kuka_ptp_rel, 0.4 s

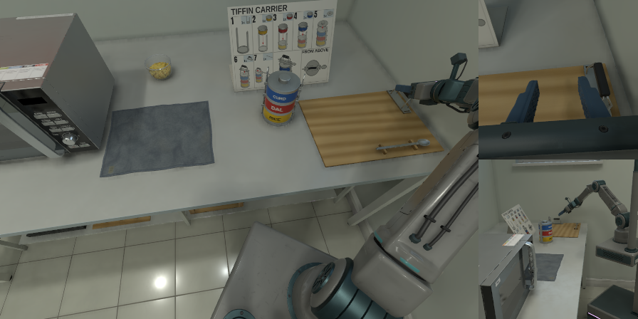R joints 16 48 -2 77 76 42 74, 801 -83 130, 68 45 -57, 55 -83 0, 47. Torso joints 412. Base. Camera -14 180 649, 48 23 -85, 43 -90 0

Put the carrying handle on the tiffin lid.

PTP_REL {A1 0.71, A2 4.42, A3 -1.57, A4 -5.56, A5 1.82, A6 -5.02, A7 4.48}
